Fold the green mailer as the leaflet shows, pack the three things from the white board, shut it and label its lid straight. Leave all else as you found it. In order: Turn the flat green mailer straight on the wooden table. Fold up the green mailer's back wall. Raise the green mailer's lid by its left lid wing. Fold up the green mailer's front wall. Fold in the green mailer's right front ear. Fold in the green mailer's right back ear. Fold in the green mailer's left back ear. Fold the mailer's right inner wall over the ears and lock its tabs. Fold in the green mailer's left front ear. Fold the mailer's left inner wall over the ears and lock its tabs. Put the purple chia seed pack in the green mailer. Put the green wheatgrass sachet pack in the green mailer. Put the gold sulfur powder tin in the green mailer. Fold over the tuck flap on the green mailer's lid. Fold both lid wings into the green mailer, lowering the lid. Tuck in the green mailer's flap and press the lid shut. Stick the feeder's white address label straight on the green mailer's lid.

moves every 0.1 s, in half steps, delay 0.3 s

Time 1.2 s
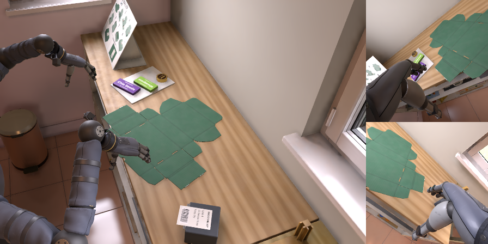C543 R462727441500600500589500546096t515488623i521606624m504606625r487607622l472604602e434715358 L399725549500600500411500454096t515512623i521394624m504394625r488393622l472396602e314715571

hold
R500496500 L500496500
R500486500e500486500 L500486500e500486500
R500472500e500472500 L500474500e500472500
R499462498e500464500 L499462498e500464500
R499454498e502460504 L497452499e504460500
R500456500e502460504 L500454500e504460500
R498460501e501462502 L500462500e502464499
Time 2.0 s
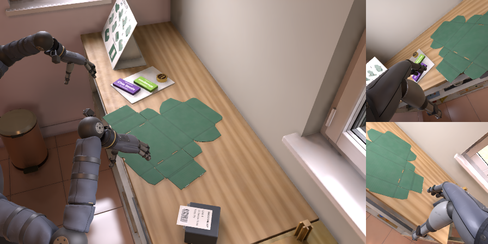C543 R462722441500600500589500546096t515488623i521606624m504606625r487607622l472604602e434712358 L399721549500600500411500454096t515512623i521394624m504394625r488393622l472396602e315712571

R498466501e500466500 L500466500e500466500
R500466500e500466500 L500466500e500466500
R500466500e500466500 L500466500e500466500
R500466500e500466500 L500468500e500466500
R500468500e500466500 L500468500e498466501
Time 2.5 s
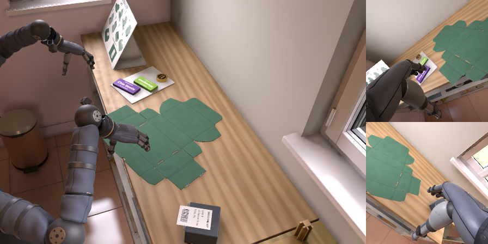C543 R462711441500600500589500546096t515488623i521606624m504606625r487607622l472604602e434702359 L399709549500600500411500454096t515512623i521394624m504394625r487393622l472396602e315702571

R500468500e500466500 L500468500e498466501
R500468500e500466500 L500466500e498466501
R500466500e500466500 L500464500e500466500
R500464500e500466500 L500464500e500466500
R500466500e500466500 L500466500e500468500
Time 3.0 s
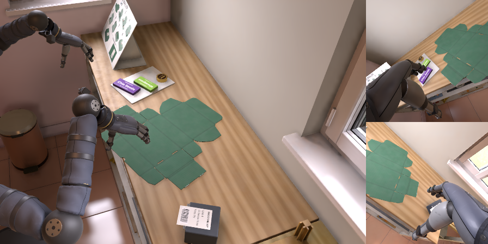C543 R462701441500600500589500546096t515488623i521606624m504606625r487607622l472604602e434690359 L399699549500600500411500454096t515512623i521394624m504394625r488393622l472396602e315690571

R500468500e500468500 L498470501e498470501
R500470500e500470500 L498470501e498470501
R500470500e499470498 L500470500e500468500
R497476499e498470496 L499476498e496470500
R499488498e498482496 L499488498e496480500
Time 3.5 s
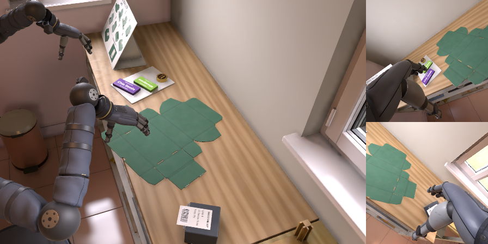C543 R462693441500600500589500546096t515488623i521606624m504606625r487607622l472604602e434683359 L399691549500600500411500454096t515512623i521394624m504394625r488393622l472396602e315683571

hold
hold
hold
hold
hold
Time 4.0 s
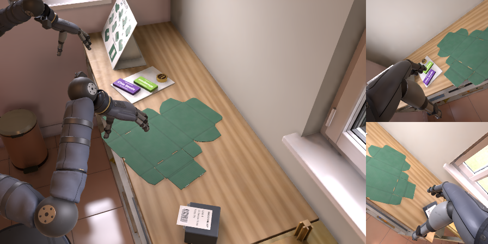C543 R462689441500600500589500546096t515488623i521606624m504606625r487607622l472604602e434677358 L399687549500600500411500454096t515512623i521394624m504394625r488393622l472396602e314677571

B501500506
L500500500 B503500519
R500500504 B505500536
L498502505 B507500550
B509501560
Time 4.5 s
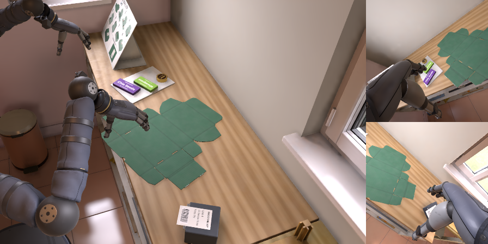C543 R462689443500600500588500547096t515488623i521606624m504606625r487607622l472604602e435677359 L398687550500600500412500453096t515512623i521394624m504394625r488393622l472396602e314677571

B510501567
R499498503 L498498501 B511501569
B511501567
B509501561
R499500498 B508500552
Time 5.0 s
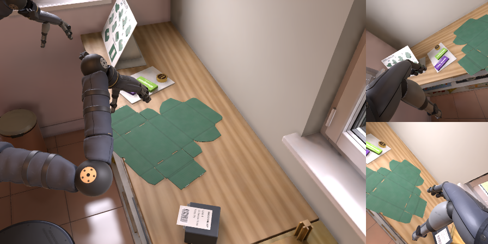C543 R460689477500600500576500565096t515488623i521606624m504606625r487607622l472604602e450678385 L374687568500600500424500435096t515512623i521394624m504394625r487393622l472396602e290677570

B506500540
B504500526
R502500495 L503500497 B502500511
R504500494 L505500496 B509500498
B522500490
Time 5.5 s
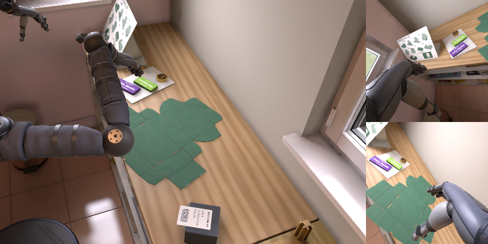C543 R451689508500600500561500579096t515488623i521606624m504606625r487607622l472604602e461677421 L349687580500600500439500421096t515512623i521394624m504394625r487393622l472396602e262677564

B537500484
L510506513 B549499480
B555499477
L506502504 B555499479
R499498494 B549499481
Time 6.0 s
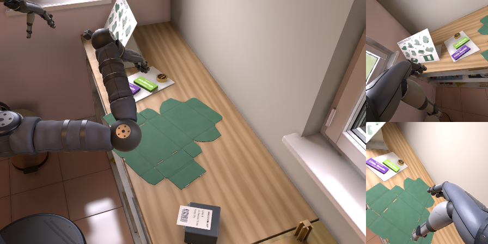C543 R460688512500600500563499577096t515488623i521606624m504606625r487607622l472604602e466677425 L359687586500600500437501422096t515512623i521394624m504394625r487393622l472396602e271677572

R494494492 B540499484
B526500490
B511500496
B500500491
B495500478
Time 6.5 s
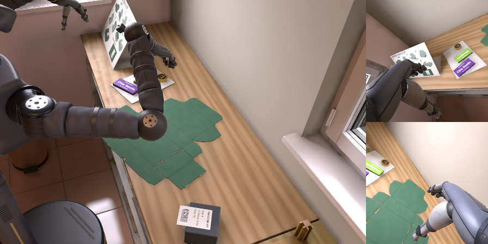C543 R483689523500600500569500573096t515488623i521606624m504606625r487607622l472604602e482677435 L389687605500600500431499427096t515512623i521394624m504394625r488393622l472396602e299677597

B493500462
R506502495 B492500448
L508502499 B490500438
R503502497 L505500498 B489501432
B489501430
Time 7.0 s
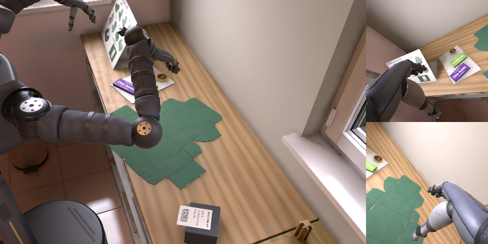C543 R486688511500600500575500566096t515488623i521606624m504606625r487607622l472604602e481677427 L398687600500600500425500434096t515512623i521394624m504394625r487393622l472396602e309677601

B490501433
B490500441
R502500504 B492500451
L500502504 B494500463
R500498504 B497500478
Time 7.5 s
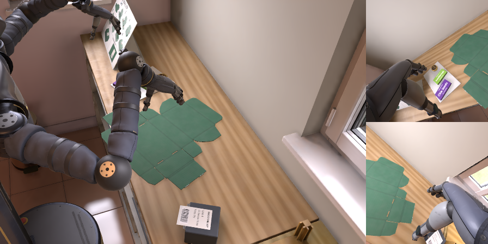C543 R488689470500600500589500545096t515488623i521606624m504606625r487607622l472604602e462678390 L427687579500600500411500455096t515512623i521394624m504394625r488393622l472396602e340677603

R500500504 L497500503
R501500506 L498500505
hold
hold
hold
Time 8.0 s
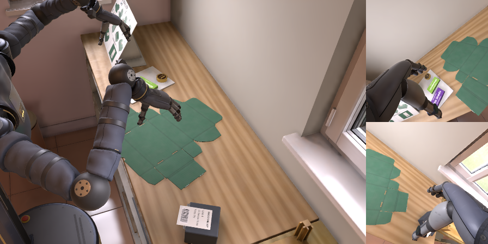C543 R487689456500600500593500537096t515488623i521606624m504606625r487607622l472604602e450678376 L436687570500600500407500463096t515512623i521394624m504394625r488393622l472396602e354677601

R498500496
hold
hold
R527536521498494501500 L506538489499494503500
R555570539497486503500 L513574476498486505500
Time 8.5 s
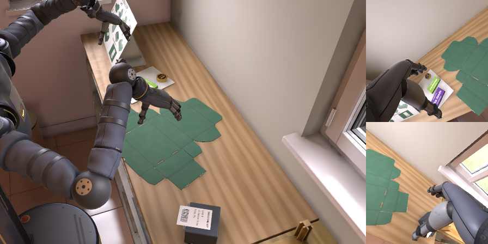C543 R487689456500600500593500537096t515488623i521606624m504606625r487607622l472604602e451678377 L435687570500600500407500463096t515512623i521394624m504394625r488393622l472396602e353677601

R566588544496484506500 L520592471498484505500
R563590542495484504500 L520592476498484505500
R555590539495484502500 L512592479498484505500
R550590537496484502500 L509590481498484505500
R547592536497484503500 L508592483498484505500e517532490
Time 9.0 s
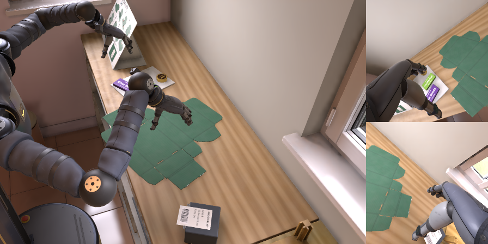C543 R498703464497600497589504545096t515488623i521606624m504606625r487607622l472604602e453683382 L438703565497600499411496455096t515512623i521394624m504394625r488393622l472396602e356682600

R545594532495486504500 L510594489498484505500e517532488
R543596531495486502500 L511596491498486505500e514540487
R537598529496484502500 L507598492498486505500e513542485
R531600525497484503500 L506598495498484505500e511538486
R529598524497486503500 L506598499500484504500
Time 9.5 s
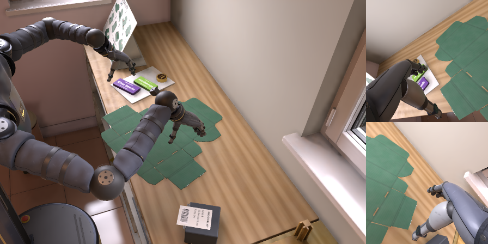C543 R511728473493599492581510557096t515488623i521606624m504606625r487607622l472604602e456692393 L441728561492600496419491442096t515512623i521394624m504394625r488393622l472396602e361691598

R525600522498490501500 L508600503500490504500
R522602519500494500500e495534542 L510602507499494503500
R518604516e493534543 L515602513
R513598514e490536542 L516596517
R506562508499500498500 L509560511
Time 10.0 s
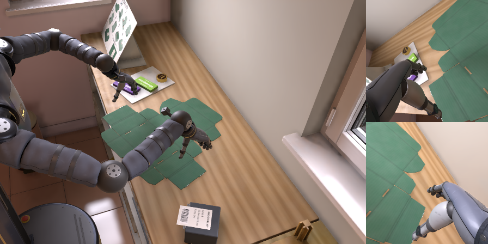C543 R519756480492599488573514567096t515488623i521606624m504606625r487607622l472604602e456702405 L443756561487599493428486433096t515512623i521394624m504394625r488393622l472396602e364703594

R503520501
R499500498
hold
hold
hold
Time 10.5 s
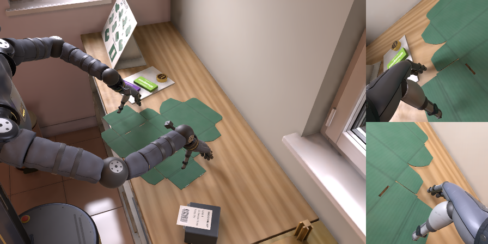C543 R521772482492599488573514567096t515488623i521606624m504606625r487607622l472604602e454708414 L446772563487599493428486432096t515512623i521394624m504394625r488393622l472396602e364710591

R500508500 L500508500
R500514500 L500514500
R500516500 L499516498
R502516499 L501516497
R499516498 L502516499
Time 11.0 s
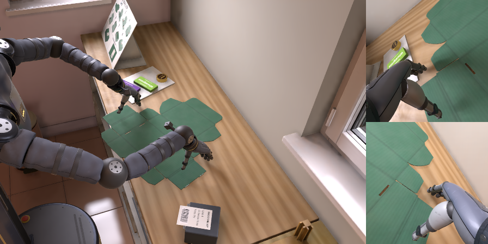C543 R521773482492599488573514567096t515488623i521606624m504606625r487607622l472604602e454709414 L446773563487599493428486432096t515512623i521394624m504394625r488393622l472396602e364710590

R499516498 L500516500500502500500
R499516498
hold
L500514500m501499501
hold
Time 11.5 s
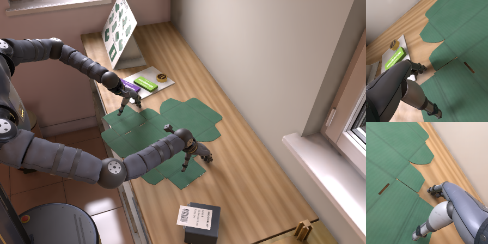C543 R521776482494599489573512567096t515488623i521606624m504606625r487607622l472604602e453710415 L446776563489599494427488432096t515512623i521394624m503394625r488393622l472396602e364712590

Rm500501501
R495508494 L494506496m502498501
R489502490 L489502490
R477502478497502503500 L480500480
R463502466497504503500 L471502474497504503500e490496507
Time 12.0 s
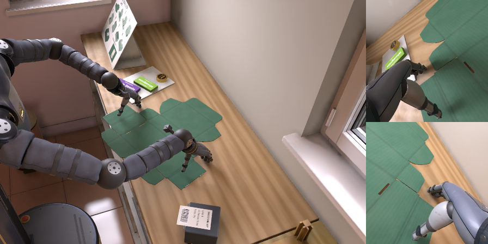C543 R521776482494599489573512567096t515488623i521606624m504606625r487607622l472604602e453710415 L446776563489599495427489432096t515512623i521394624m503394625r488393622l472396602e364712590

R453502460499508503500m500496501 L472502482499508503500m500503501
R448504462499512503500 L479502492499512503500m500504501
R444504464499514503500 L487502500498514501500m500504501
R440504466499514503500m500497501e482500442 L489504501498514501500m500504500
R440504464499514503500e481498445 L487504501499514503500m500504500
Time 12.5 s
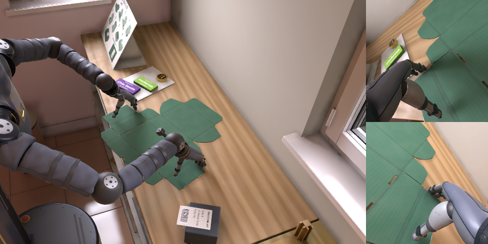C543 R513775475493599489576513564096t515488623i521606624m504608625r487607622l472604602e452712402 L440776559488599495425488435096t515512623i521394624m505391625r488393622l472396602e362711591

R440504464499514503500m501496501e481500449 L488502499499516503500
R440504466497516503500 L489502496498516501500
R441504467497516503500 L490502498498514501500m499503501
R442504469499514503500m500496500 L493502499498512501500
R445504470499512503500 L492502497498512501500
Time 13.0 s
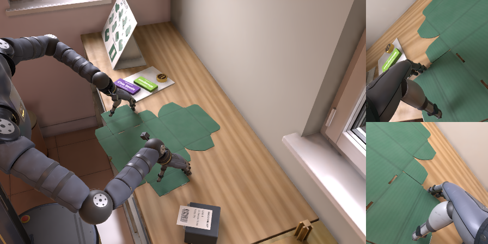C543 R496775465491599490585513552096t515488623i521606624m504607626r487607622l472604602e445712384 L437776559487599496416487448096t515512623i521394624m505394625r488393622l472396602e357709593

R445504470499512503500 L491502495499512503500
R446504472499512503500 L493504494501512502500
R452502476499510503500 L496504495500510500500
R460502481499510503500 L494502496498510501500
R475502487499508503500 L497502497499508503500m501502500
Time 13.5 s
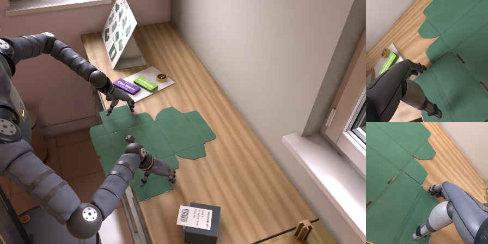C543 R482776458490599492590512542096t515488623i521606624m504605625r487607622l472604602e441713376 L435775558487599498411487457096t515512623i521394624m503394625r488393622l472396602e355708595

R488502492499506503500m499499500 L499502498499506503500
Lm501502500
hold
Rm499499501 Lm502501501
hold
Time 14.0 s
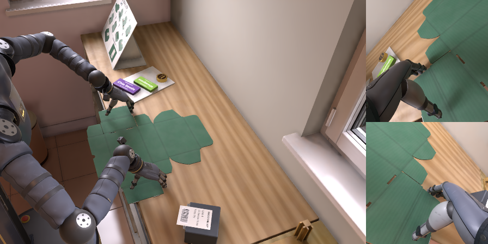C543 R475775454489599493592513536096t515488623i521606624m504605625r487607622l472604602e437713371 L435776557486599498408487463096t515512623i521394624m504395625r488393622l472396602e353707595

R497500499t500504501i500496501m500494500r500496500l500497502 L499500498m502500501
R492480497t500511501i500488501m500499500r500488500l500491505 L499484498
R487458495500500500500t500512501i500487501m500501500r500488500e503476488 L500468500500502500500m501500500
R477452493504498494500t500513500i500488500r500488500l501491504 L501468502500510500500m499499499
R468460493511496486500t500512500i500489500r500488500l501490503 L502478499498518501500
R453470499520494476500t500513500i500488500r500488500l500490502 L509486496497532499500
R441476505526490466500t500513500i500488500r500488500l500488501 L516492497498544496500
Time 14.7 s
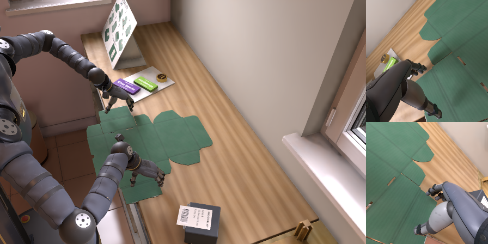C543 R473770453489599493592513536084t515499624i521593625m504604625r488595622l472596607e437711370 L435771557486599499407487465096t515512623i521394624m505395626r488393622l472396602e353706596

R425480514531488462500t500512500i500488500r500488500l500488500 L524496496498550496500
R415482521533488461500t500510500i500488500r500488500l500489500 L530496493497550499500
R410486525532488464500t500509500i500494500r500495500l500496500 L535496491497550499500e526486499
R409492526531488462500t500498500i500499500m500499500r500506500l500507500 L539498489497552497500e533486496
R412496525533488461500t500505499i500496499m500495500r500510500 L542498490497552497500
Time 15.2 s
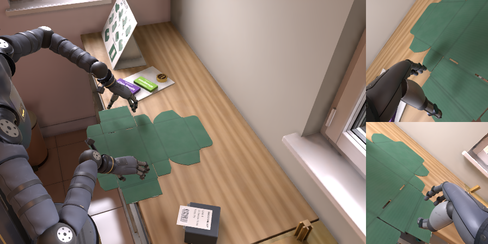C543 R458762456517597515588478542056t515518624i521574626m504605625r488576622l473577609e428709358 L439769556487599502401487501096t515512623i521394624m504394625r488393622l472396602e352702597

R415500521533486461500t500501500i500498500m500497500r500495500l500496500 L542498490498550496500
R417514516531488462500t500503500m500490500r500495500l500491500e452542500 L540498491498550496500
R419526510531488462500m500488500r500495500l500491500 L538500492499550498500
R421538510531488462500t500501500m500488500r500496500 L536500492497550499500
R424550511532488464500m500488500 L532502492497550499500
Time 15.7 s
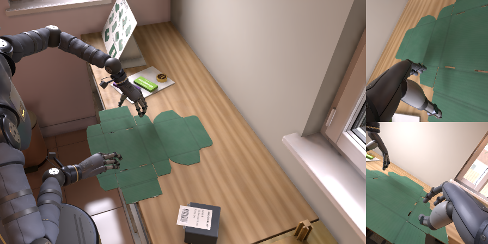C543 R436759463546577545567437539045t515524624i521568625m504601625r487574622l472577610e413719353 L450768554491599505412490547096t515512623i521394624m504394625r488393622l472396602e362700595

R435556516531486462500m500488500 L530506493498552496500
R451558522531486462500m500488500 L531508495498552496500
R474566529531488462500m500488500 L529512496499552498500
R492568535529488463500t500501500i500499500m500495500 L529516496499552498500
R498548525520492476500t501512497i500493498m500499499 L531520495497550499500
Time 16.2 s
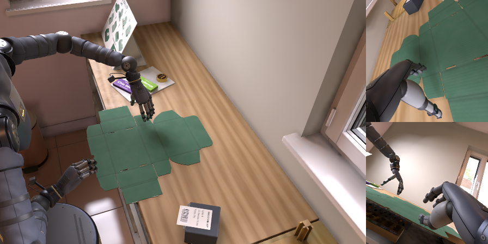C543 R417770467561540569535409521035t515525624i521568626m504581625r488569622l472571610e401733360 L459769552495600506444492583096t515512623i521394624m504394625r488393622l472396602e374703589

R502520510507496490500t499500500i500500499m500497500 L529518496497548497500
R503506501t500501500i500499500m500498500 L516510497499532498500
Rt500505499i500498500m500496500
Rt500496501i500502501m500497500 L501500502502502499500
R498500501500500500500t500495501m500497500
